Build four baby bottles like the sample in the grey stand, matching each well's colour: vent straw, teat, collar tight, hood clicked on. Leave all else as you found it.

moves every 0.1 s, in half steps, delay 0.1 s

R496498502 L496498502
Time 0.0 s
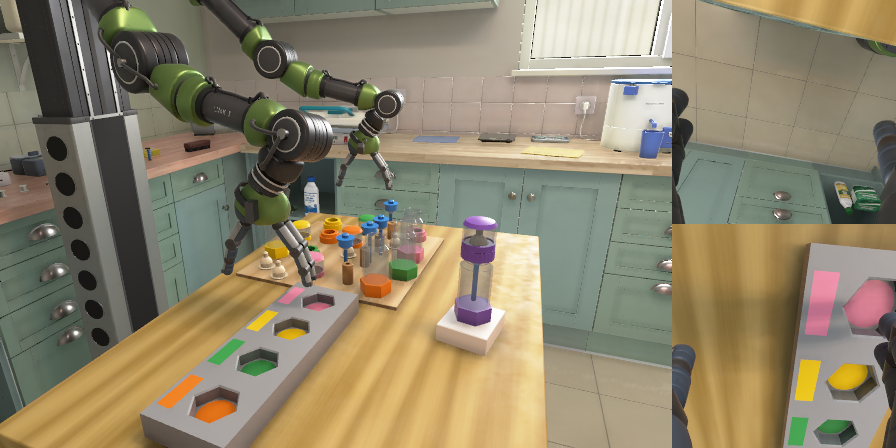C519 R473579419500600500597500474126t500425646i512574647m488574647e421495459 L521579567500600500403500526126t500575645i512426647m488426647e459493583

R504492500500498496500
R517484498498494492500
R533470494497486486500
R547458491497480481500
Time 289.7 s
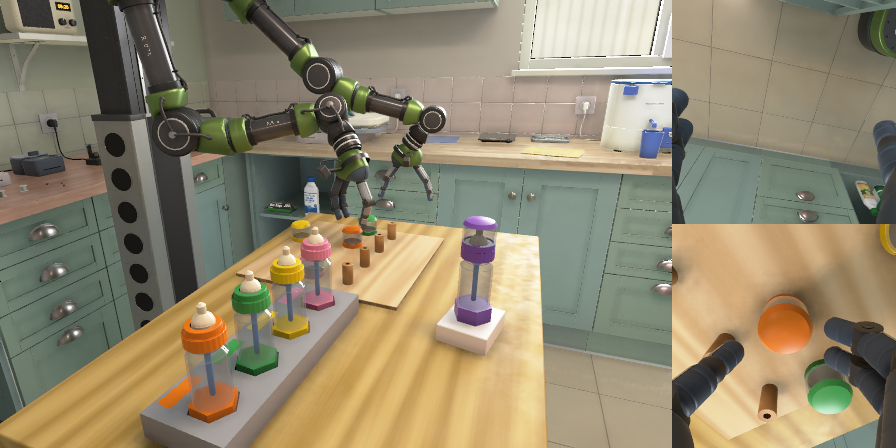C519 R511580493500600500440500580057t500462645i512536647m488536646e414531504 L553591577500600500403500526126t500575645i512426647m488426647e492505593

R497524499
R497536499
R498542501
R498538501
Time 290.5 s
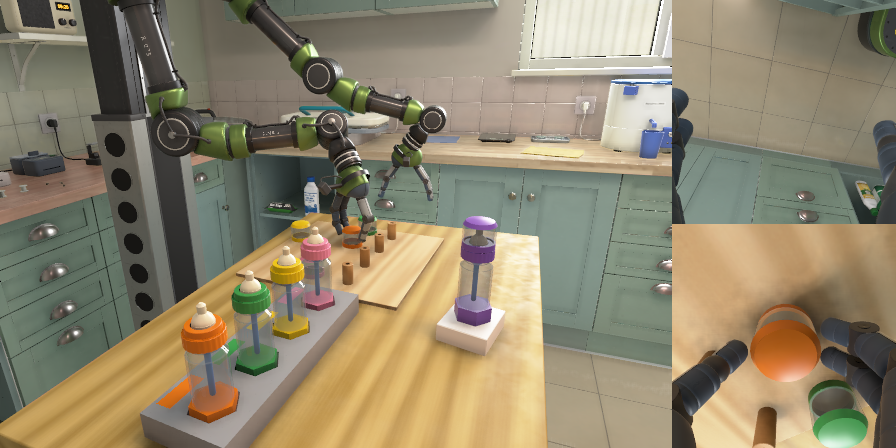C519 R511590493500600500440500580049t500466645i512532647m488532646e413531504 L553591577500600500403500526126t500575645i512426647m488426647e492505593

Rt500505500i500495500m500495500
R498500501t500505500i500495500m500495500
Rt500502500i500494500m500495500
Rt500506499i500495499m500496499
Rt500518494i500487496m500487496
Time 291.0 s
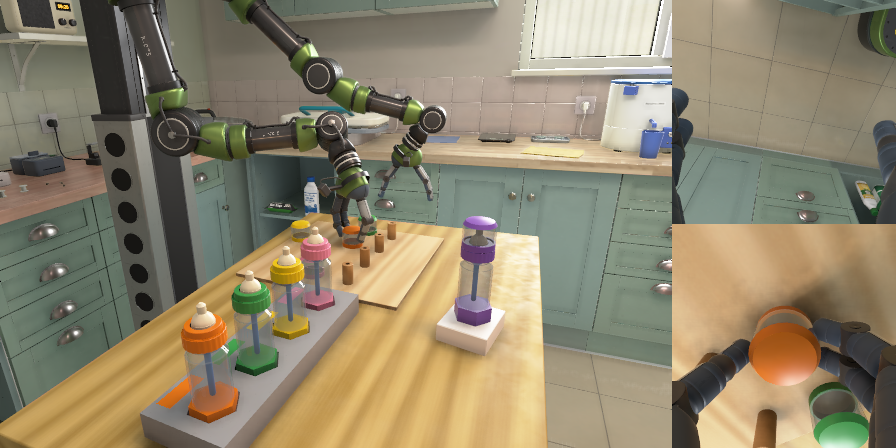C519 R511590493500600500440500580041t500469646i512528647m488528647e413531504 L553591577500600500403500526126t500575645i512426647m488426647e492505593

R498494501t500530488i500478492m500479493
R498482501t500532486i500476491m500476492
R497462499t500531487i500475491m500475492
R496440497t500530488i500474491
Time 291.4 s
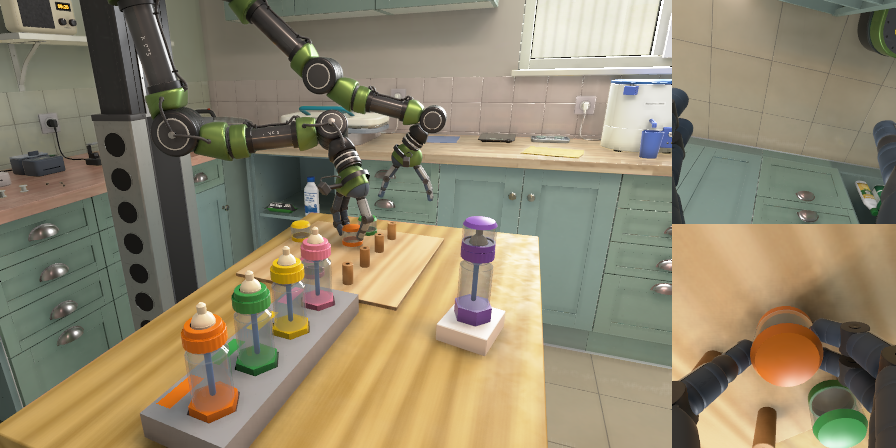C519 R511589493500600500440500580038t500473644i512528647m488528646e413531504 L553591577500600500403500526126t500575645i512426647m488426647e492505593

R495418491500502500500
R494400483500504500500
R490390472500508500500
R482388457500512500500
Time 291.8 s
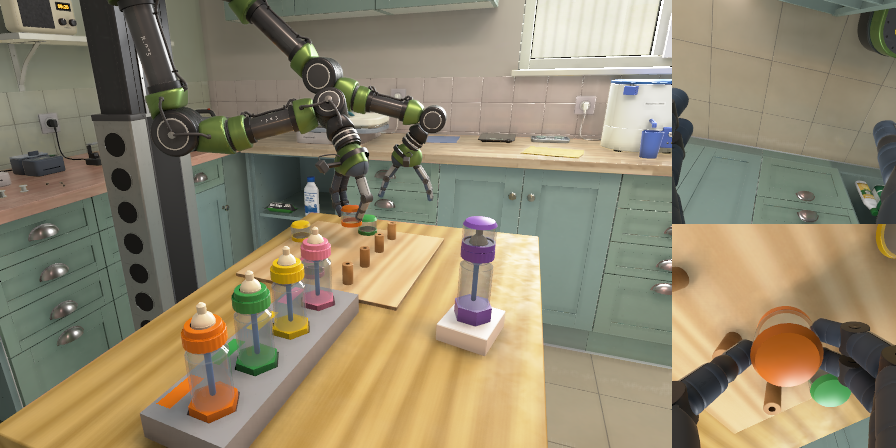C519 R510575491500600500441500581038t500473644i512528647m488528646e414531504 L553591577500600500403500526126t500575645i512426647m488426647e492505593

R479396441500516500500
R474410428501520502500
R469424415501524502500
R464438399501528502500
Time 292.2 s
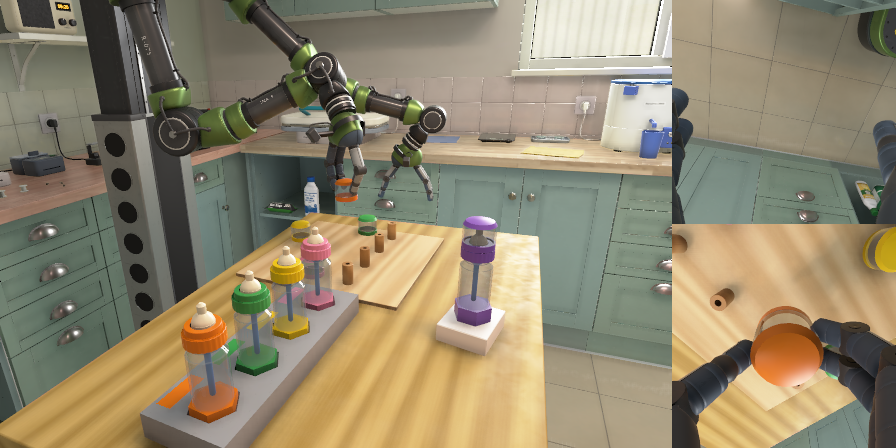C519 R507558481500600500449500586038t500473644i512528647m488528646e416531502 L553591577500600500403500526126t500575645i512426647m488426647e492505593

R459454386500532500500
R457468378500534500500
R456478372500534500500
R455484370498536501500
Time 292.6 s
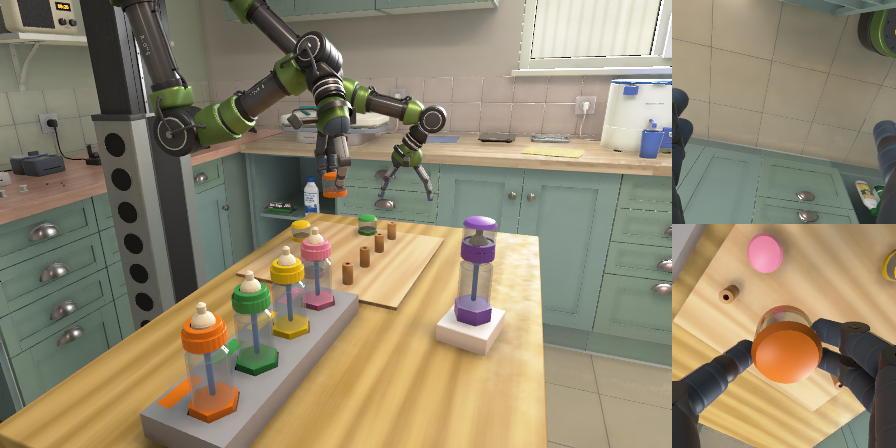C519 R500550462500600501466499594038t500473644i512528647m488528646e418531499 L553591577500600500403500526126t500575645i512426647m488426647e492505593

R454488368498536501500
R455490370499534503500
R455488370500534500500
R455488370500532500500
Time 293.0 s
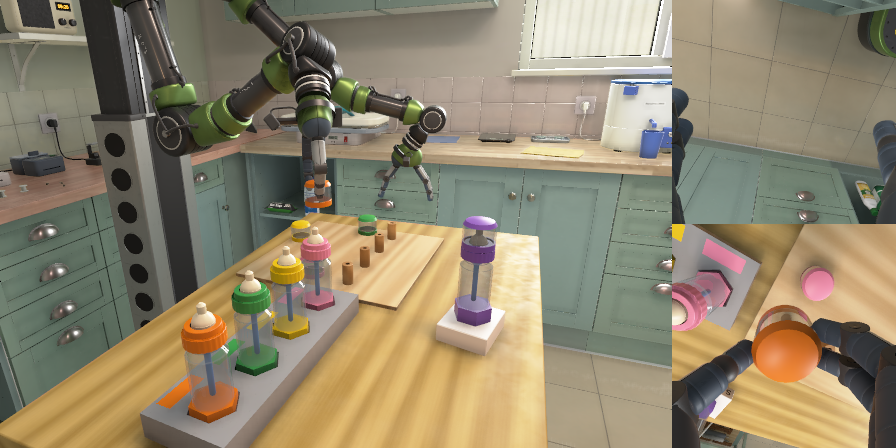C519 R493548439500600502486498599038t500473644i512528647m488528646e421529493 L553591576500600500403500526126t500575645i512426647m488426647e492505593

R454488368500532500500
R454490368500530500500
R454488368498530501500
R455488370498528501500
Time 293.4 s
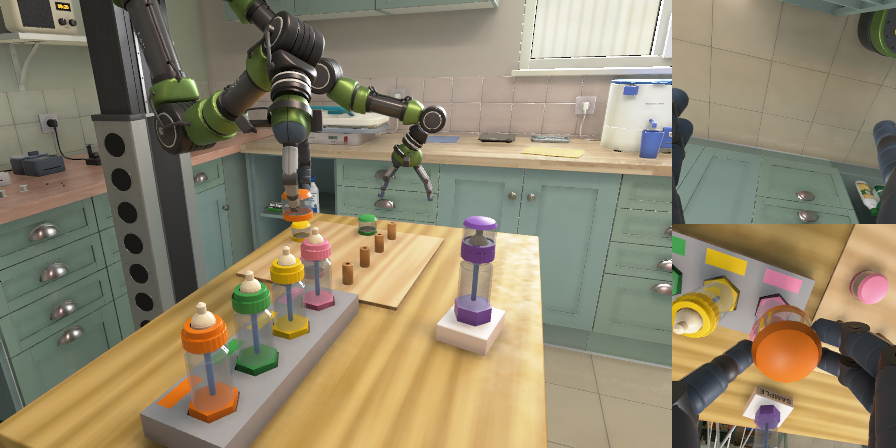C519 R486547416501600503505497600038t500473644i512528647m488528646e425527484 L553591576500600500403500526126t500575645i512426647m488426647e492505593

R454488371498526501500
R454488371500526500500
R454488371500524500500
R455488370500524500500
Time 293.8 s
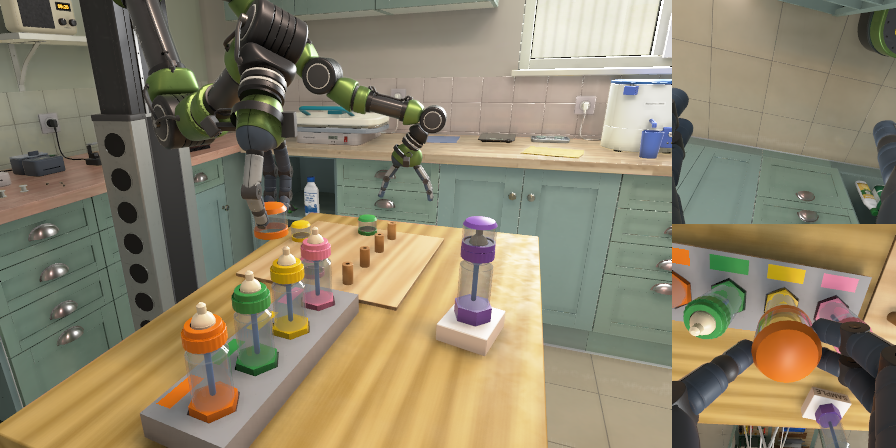C519 R479545394500600503521497598038t500473644i512528647m488528646e428522472 L553591576500600500403500526126t500575645i512426647m488426647e492505593

R455492370497522499500
R456494372497520499500
R456500381499518498500
R460506392500516500500
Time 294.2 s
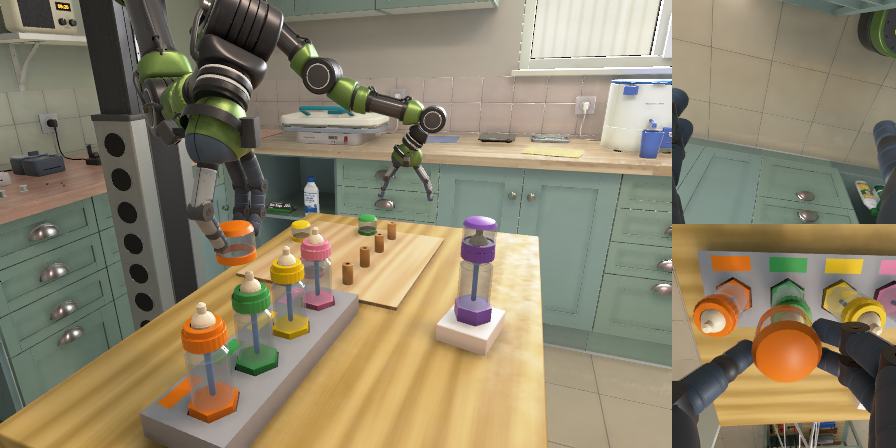C519 R471544371501600503533497594038t500473644i512528647m488528646e430514457 L553591576500600500403500526126t500575645i512426647m488426647e492505593

R468514415500512500500
R479520441498508501500
R487520466
R493512486497502499500
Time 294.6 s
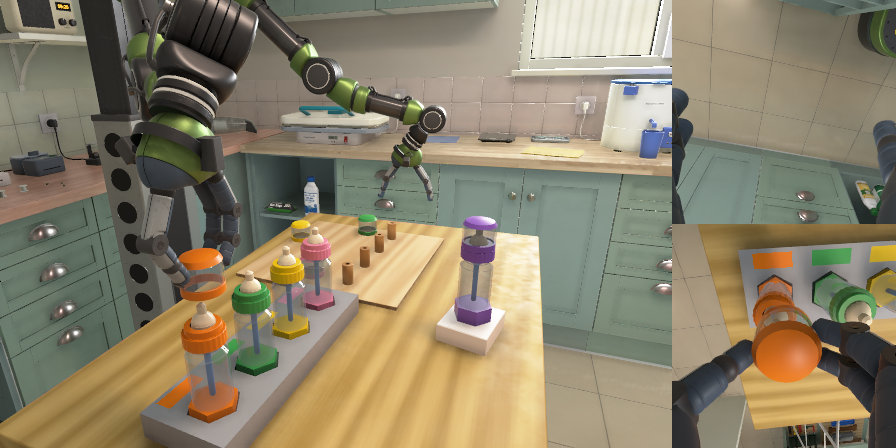C519 R466547357501600504539496592038t500473644i512528647m488528646e431506446 L553591576500600500403500526126t500575645i512426647m488426647e492505593

hold
hold
Rt500529489m500474491
hold
hold
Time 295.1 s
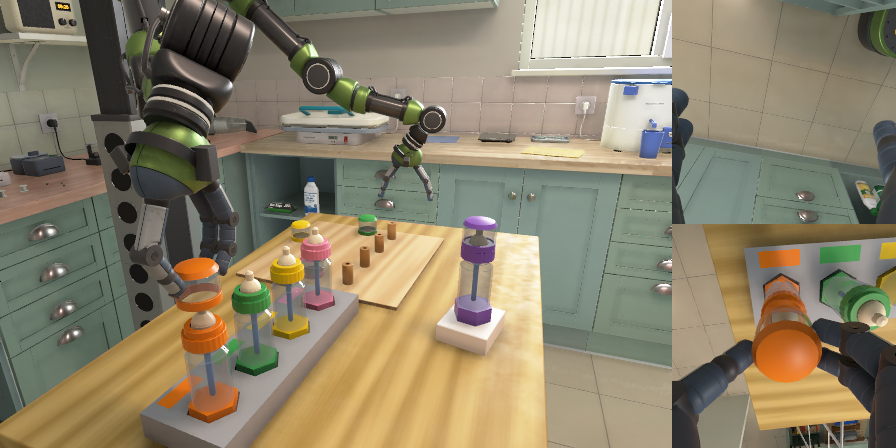C519 R466549355501600503540497592038t500473644i512528647m488528646e431506445 L553591576500600500403500526126t500575645i512426647m488426647e492505593

hold
hold
R498496505
hold
hold
R499496503
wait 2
R498506501
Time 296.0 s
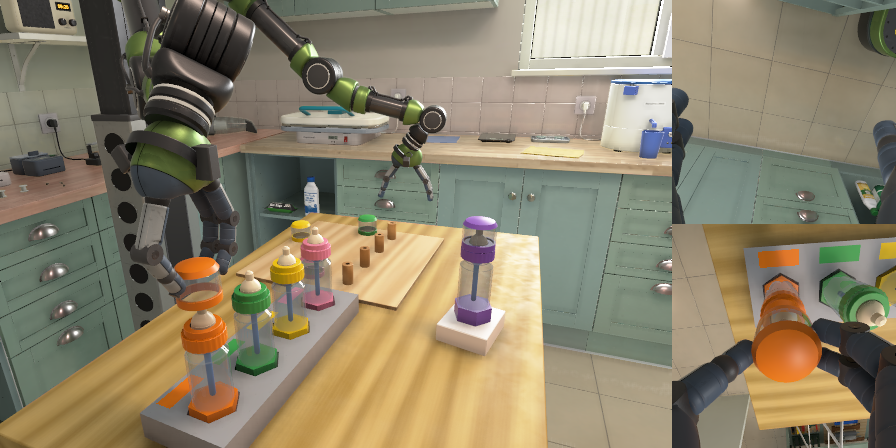C519 R466548356501600503540497592038t500473644i512528647m488528646e431506446 L553591576500600500403500526126t500575645i512426647m488426647e492505593

R496516502501500502500
R496526502
R496530502
R499530503
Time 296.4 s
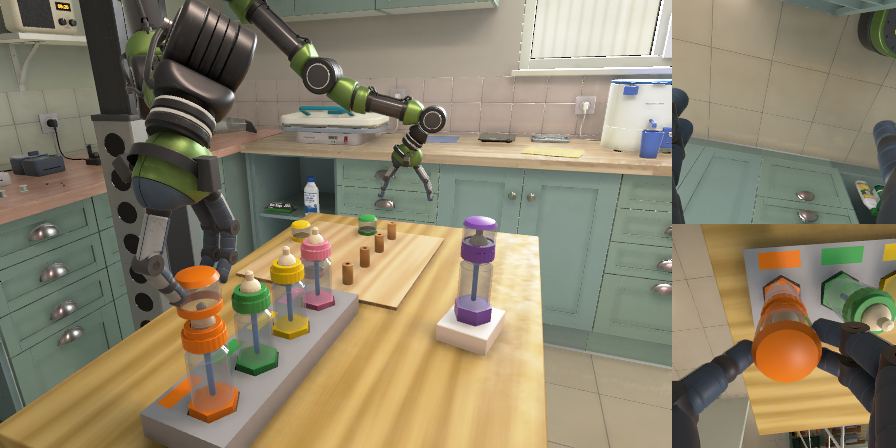C519 R466552356501600503540497592038t500473644i512528647m488528646e431506445 L553591576500600500403500526126t500575645i512426647m488426647e492505593

R499526503
R497518504
R497512504
R497514504
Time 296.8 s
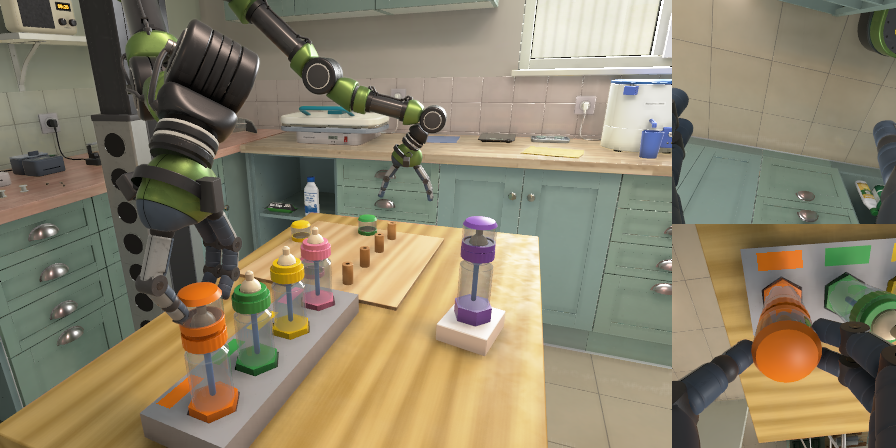C519 R466557355501600503540497592038t500473644i512528647m488528646e431506446 L553591576500600500403500526126t500575645i512426647m488426647e492505593

R497516504
R499518503
R499522503
R499528503
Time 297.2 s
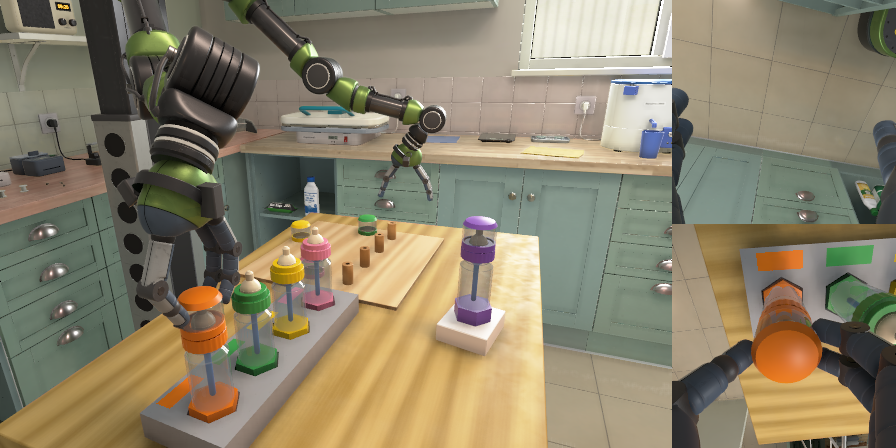C519 R466557355501600503540497592038t500473644i512527646m488528646e431506446 L553591577500600500403500526126t500575645i512426647m488426647e492505593

R497530504
R497530504t500530488i500475492m500475492
R496528502
R496520502
R496510502
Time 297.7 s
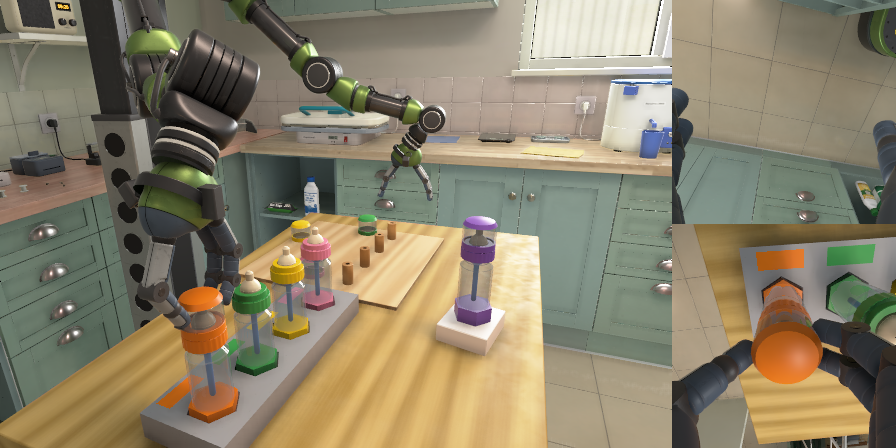C519 R466558356501600502540498592038t500473644i512528646m488528646e431505445 L553591577500600500403500526126t500575645i512426647m488426647e492504593

R497500504
R497492504
R497486504
R497482504
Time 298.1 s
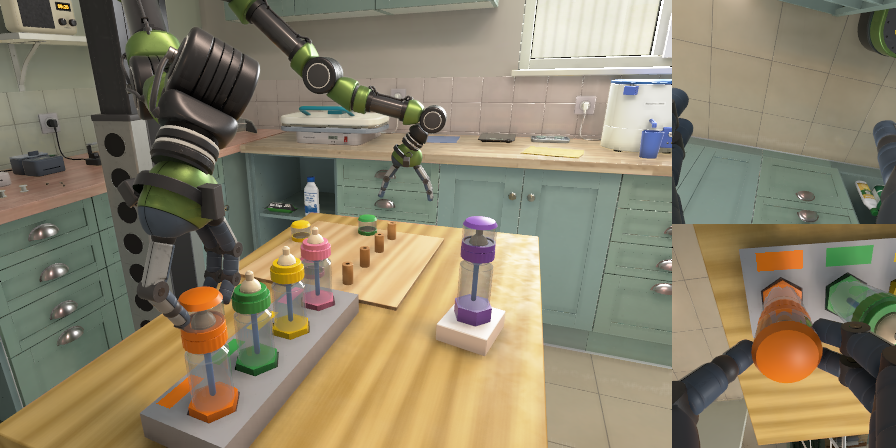C519 R466557355501600503540497592038t500473644i512528646m488528646e431506446 L553591576500600500403500526126t500575645i512426647m488426647e492505593

hold
R497488504500500500500
hold
hold
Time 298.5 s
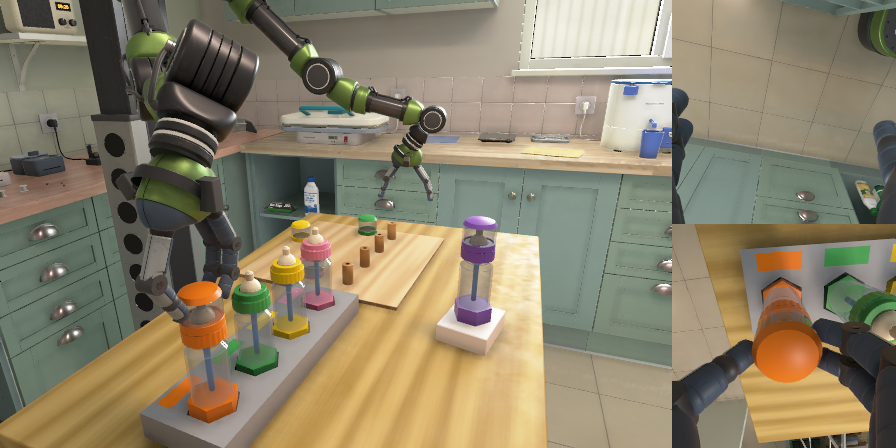C519 R466556356501600504540497592038t500473644i512528646m488528646e431506446 L553591576500600500403500526126t500575645i512426647m488426647e492505593

hold
R499502503
R499506503
R497506504
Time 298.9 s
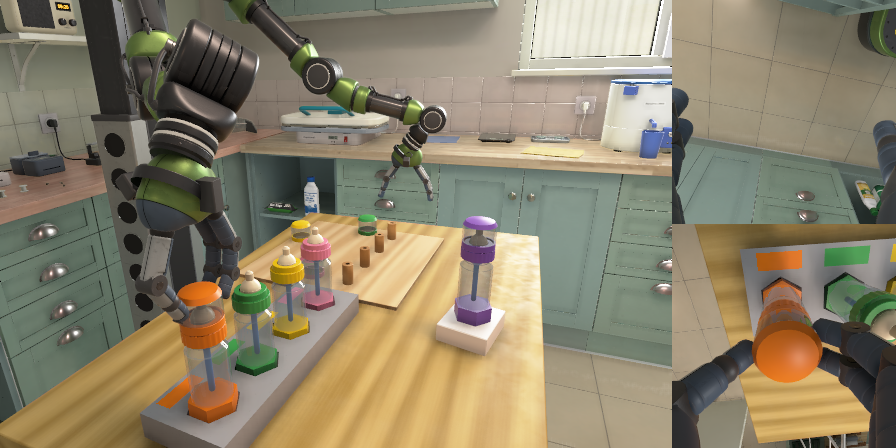C519 R466556355501600504540496592038t500473644i512528646m488528646e431506446 L553591576500600500403500526126t500575645i512426647m488426647e492505593

R497506504t500523492i500480494m500481494
Rt500508498i500493499m500493499
R499502503t500499500i500501500m500501500
Rt500498500i500502500m500502500
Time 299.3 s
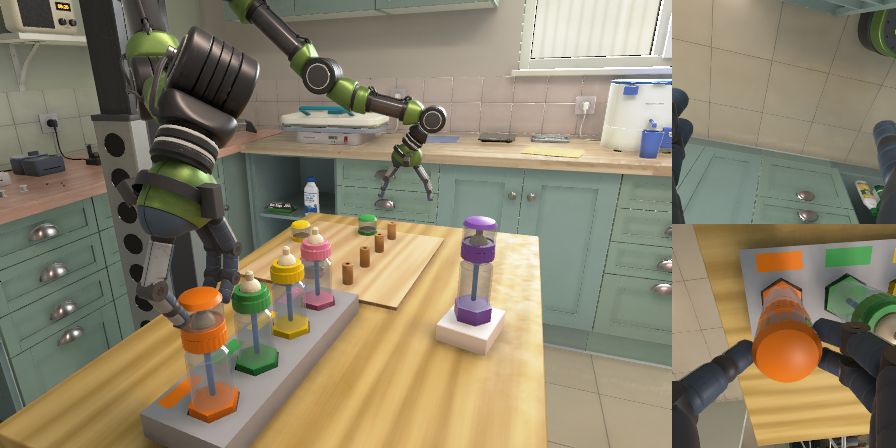C519 R466557356501600504540496592042t500471644i512530647m488530646e431506446 L553591576500600500403500526126t500575645i512426647m488426647e492505593

Rt500497500i500503500m500503500
Rt500496500i500504500m500504500
Rt500493501i500506500m500506500
Rm500504500
Ri500503500
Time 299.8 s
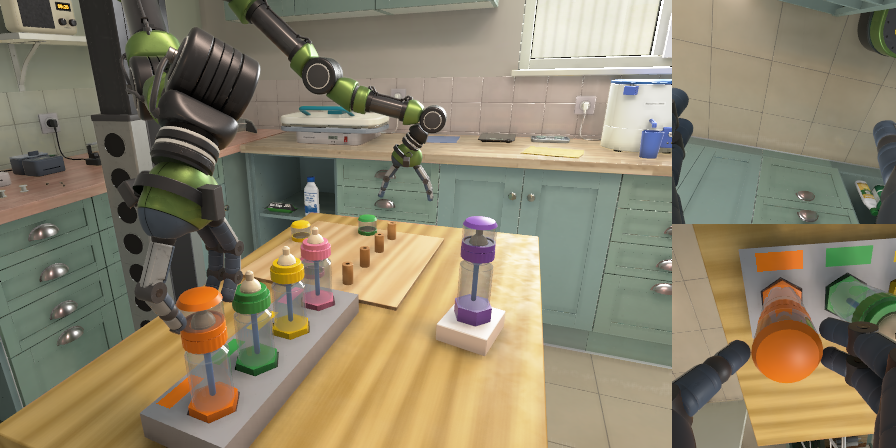C519 R466558355501600504540496592051t500466645i512534647m488534646e431506446 L553591576500600500403500526126t500575645i512426647m488426647e492505593

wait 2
R497496504
R497494504
hold
R498492501
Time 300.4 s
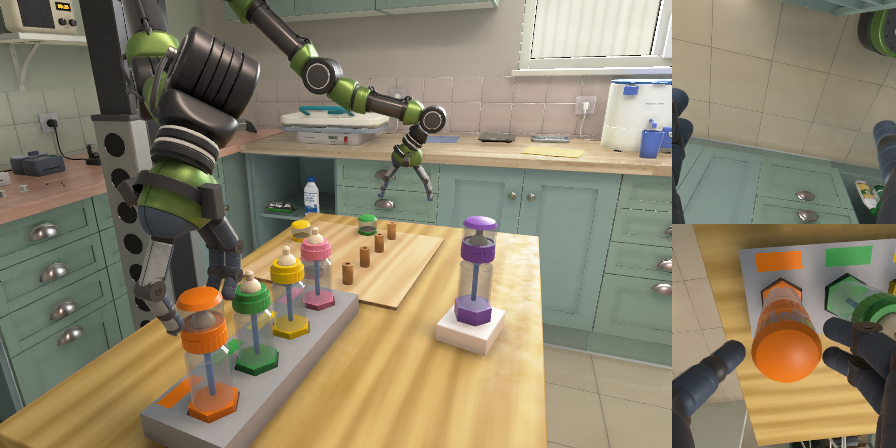C519 R466557356501600504540496592055t500463645i512536647m488535646e431506446 L553591576500600500403500526126t500575645i512426647m488426647e492505593

R497482504
R498470505
R501456515500498500500
R508448528500496500500
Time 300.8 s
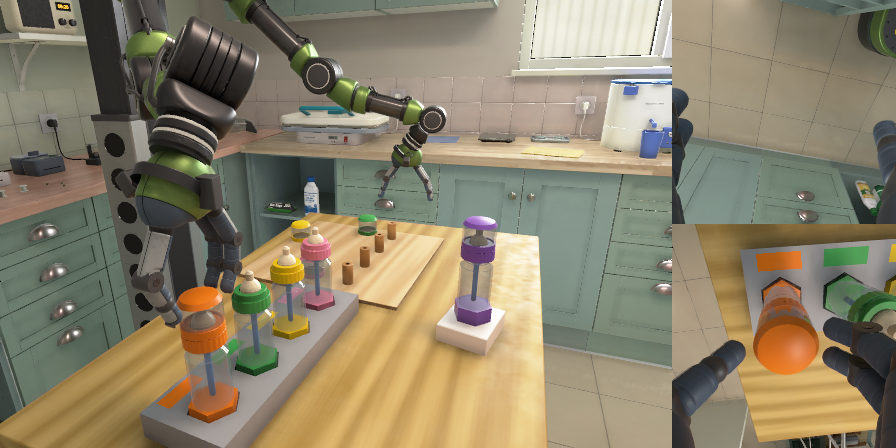C519 R466553356501600504540497592055t500463645i512536647m488535646e431506446 L553591576500600500403500526126t500575645i512426647m488426647e492505593

R516448553500490500500
R525456579500484500500
R535470606500478500500
R540482621500474500500
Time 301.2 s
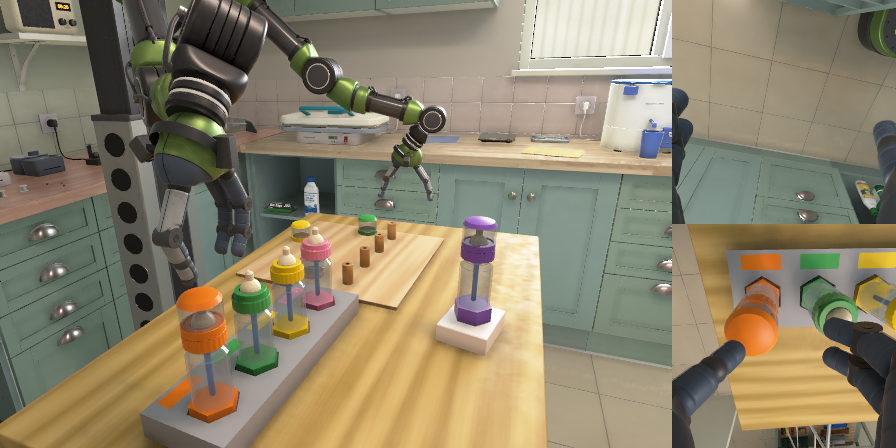C519 R469547365500600503534497594055t500463645i512536647m488535646e431509450 L553591576500600500403500526126t500575645i512426647m488426647e492505593

R543496631500472500500
R544504633500470500500
R542510634500468500500
R544514633500468500500
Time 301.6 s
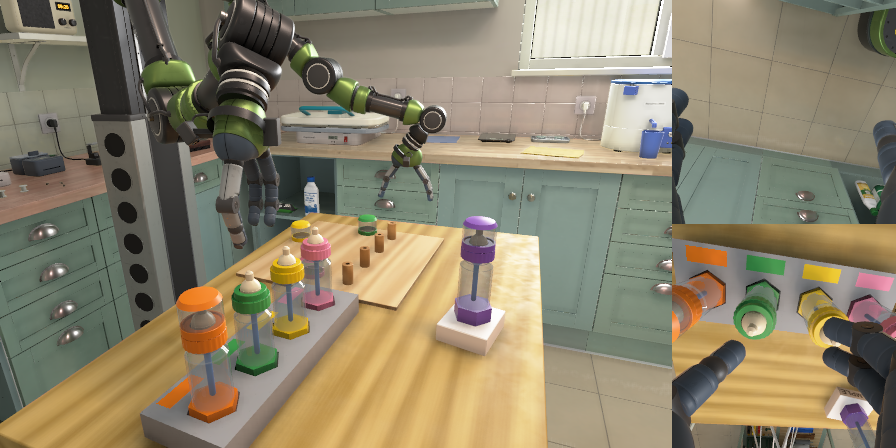C519 R477546386500600502518498598055t500463645i512536647m488535646e429519464 L553591576500600500403500526126t500575645i512426647m488426647e492505593

R544514633500466500500
R544516633500466500500
R544516633500464500500
R544516633502462499500
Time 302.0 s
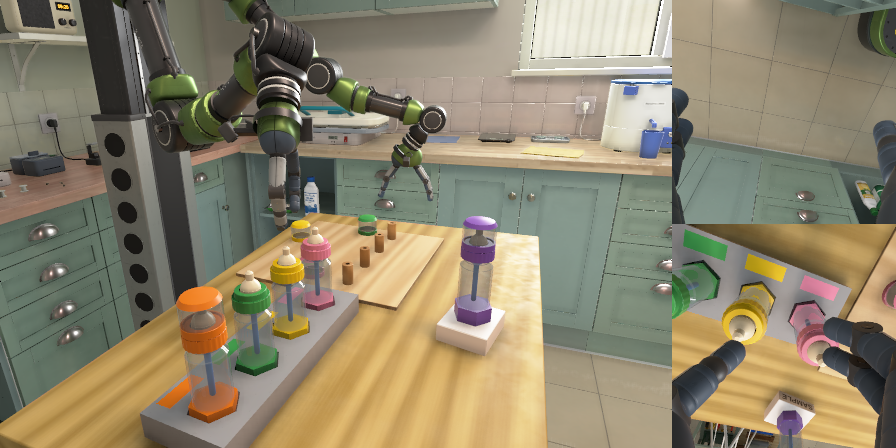C519 R485549409499600502498498600055t500463645i512536647m488535646e426525478 L553591576500600500403500526126t500575645i512426647m488426647e492505593

R544514633502462499500
R541516632502460499500
R541516632500460500500
R543516631499458498500
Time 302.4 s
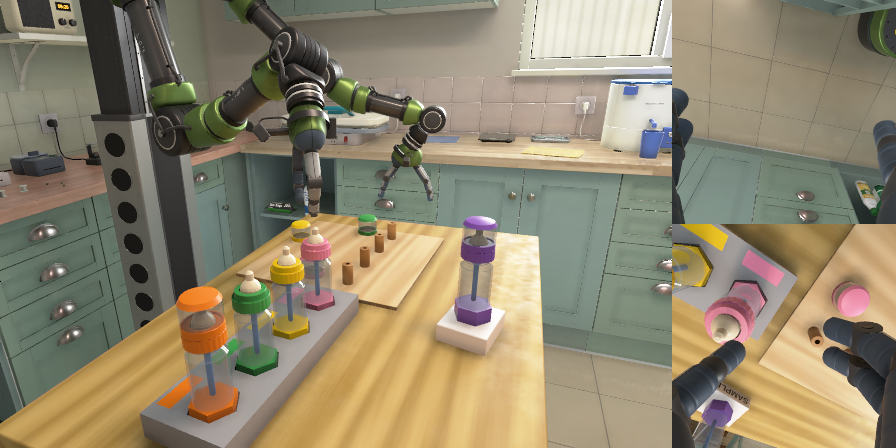C519 R492552431499600501475498597055t500463645i512536647m488535646e421529489 L553591576500600500403500526126t500575645i512426647m488426647e492505593

R544514633499458498500
R544516633502456499500
R543516631502456499500
R543516631502456499500t500499500i500501500m500502500
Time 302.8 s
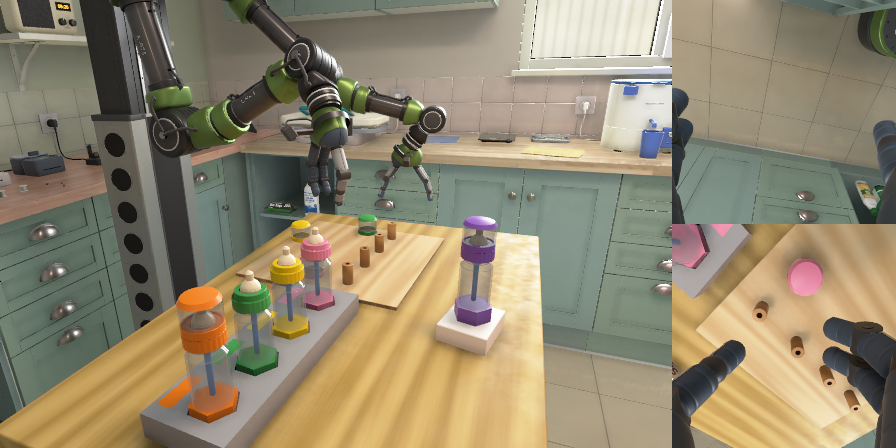C519 R500554454499600500452499587055t500463645i512536647m488535646e417531496 L553591576500600500403500526126t500575645i512426647m488426647e492505593

R543516631501456497500
R543516631501456497500m500501500
R543518631501456497500
R543520631502456499500
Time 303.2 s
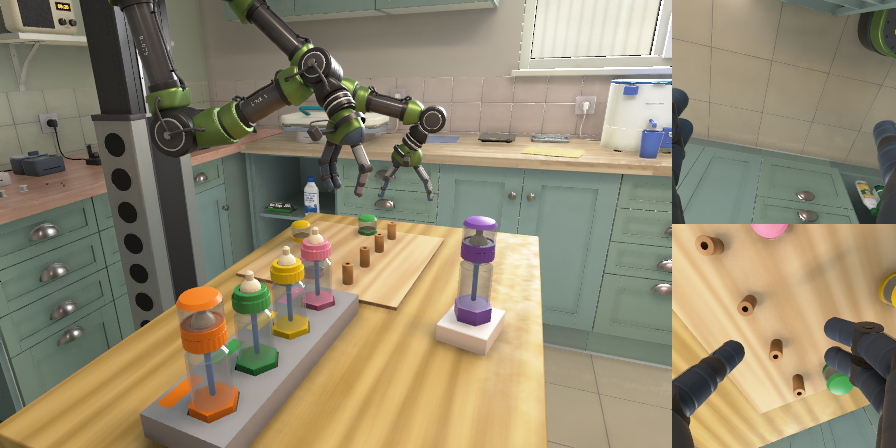C519 R509558479499600500428500570057t500463645i512536647m488537646e415531501 L553591576500600500403500526126t500575645i512426647m488426647e492505593

R542526629502458499500
R542532625502460499500
R539544619501462497500
R535556608501466497500
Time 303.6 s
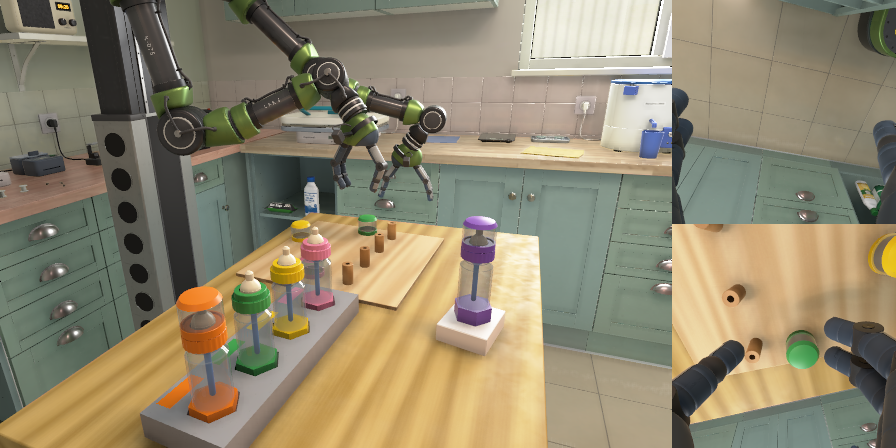C519 R516563500500600500414500550057t500463645i512536647m488537646e418531504 L553591577500600500403500526126t500575645i512426647m488426647e492505593

R527568587502474499500
R520574564502482499500
R511568539502488499500
R504556521
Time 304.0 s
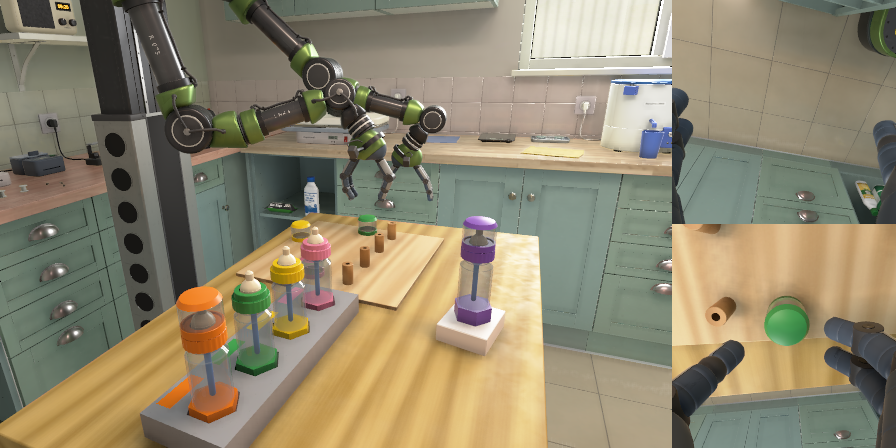C519 R521575513500600500408500539057t500462645i512536647m488537646e419530507 L553591577500600500403500526126t500575645i512426647m488426647e492505593

R499534507
hold
hold
hold
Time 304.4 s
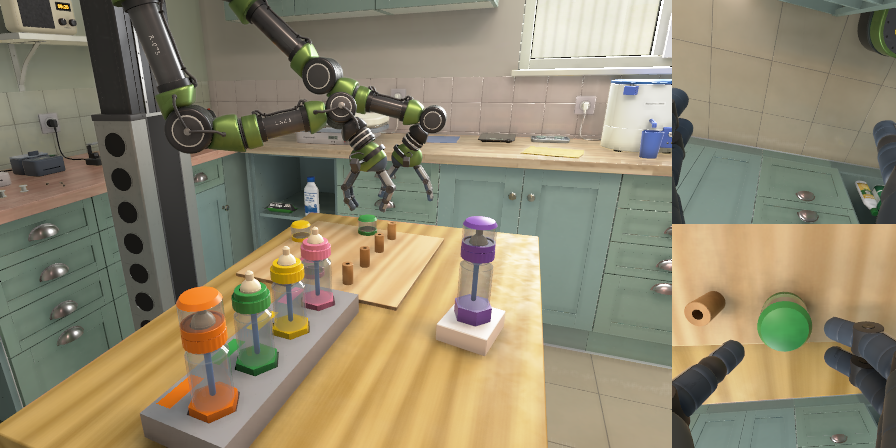C519 R521580514500600500407500537057t500462645i512536647m488537646e419530507 L553591577500600500403500526126t500575645i512426647m488426647e492505593

hold
hold
hold
R498500496
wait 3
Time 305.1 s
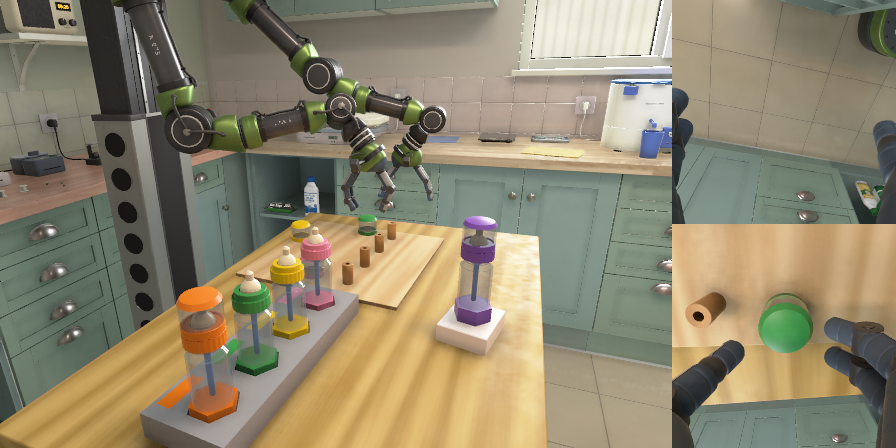C519 R521580513500600500407500538057t500462645i512536647m488537646e419530507 L553591577500600500403500526126t500575645i512426647m488426647e492505593

hold
R497512499
R497524499
R497536499
R497542499
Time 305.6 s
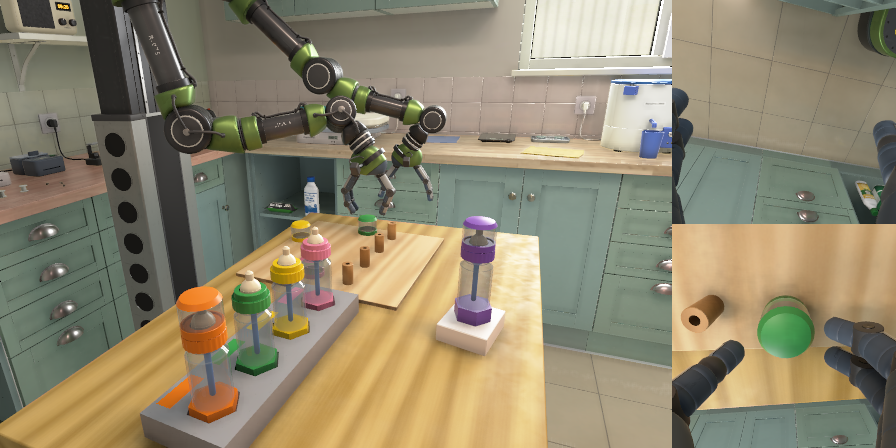C519 R521583513500600500407500538057t500462645i512536647m488537646e419530506 L553591577500600500403500526126t500575645i512426647m488426647e492505593

R497538499
R497532499t500504500i500496500m500496500
R497520499t500505500i500495500m500495500
R498512501i500495500m500495500
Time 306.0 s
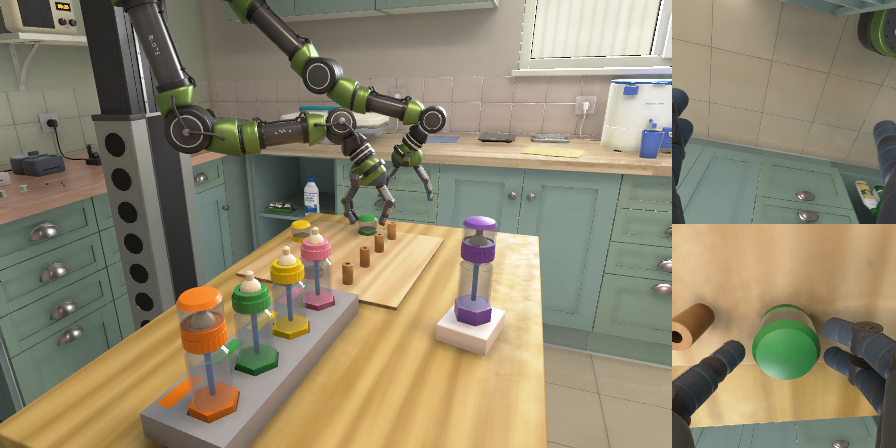C519 R521589513500600500407500538052t500465645i512534647m488534646e419530506 L553591577500600500403500526126t500575645i512426647m488426647e492505593

Rt500505500i500495500m500495500
Rt500505500i500495500m500495500
Ri500495500m500495500
Rt500501500i500495500m500495500
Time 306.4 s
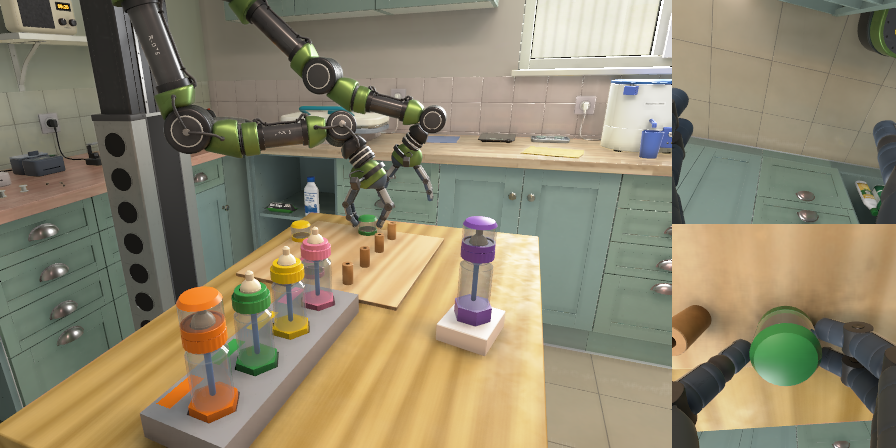C519 R521590513500600500407500538042t500470645i512529647m488529647e419530506 L553591577500600500403500526126t500575645i512426647m488426647e492505593

Rt500506499i500496499m500496499
Rt500519494i500487496m500487496
R497492499t500530488i500479493m500479493
R497482499t500531487i500476492m500476492
R495464491i500475492m500475492
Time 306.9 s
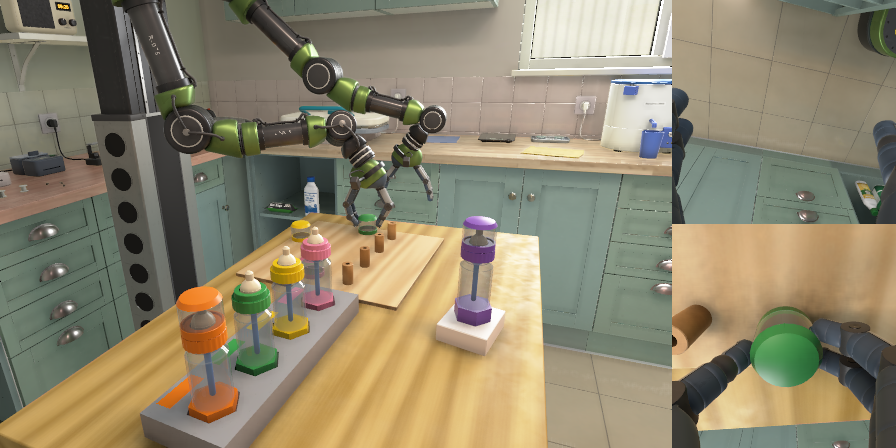C519 R521590513500600500407500538038t500472644i512528646m488528646e419530506 L553591577500600500403500526126t500575645i512426647m488426647e492505593

R492448480500504500500
R484438456500510500500i500475491
R473432431500516500500
R465434406500524500500
